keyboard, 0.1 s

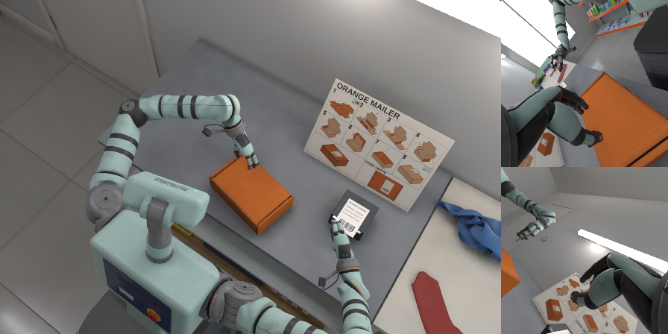R 263 1316 529, -11 51 86, -8 -86 50, 11, tips 13 23 104, 13 56 105, 5 36 62. L -4 1315 752, 0 100 0, -69 0 72, 44, tips 13 -11 105, 17 -68 105, 3 -68 105. Base. Camera 2300, 1 87 48, 100 -1 0

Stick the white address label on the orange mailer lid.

R> d13 r2 s8 i1 e4 j1 z3 L> x1
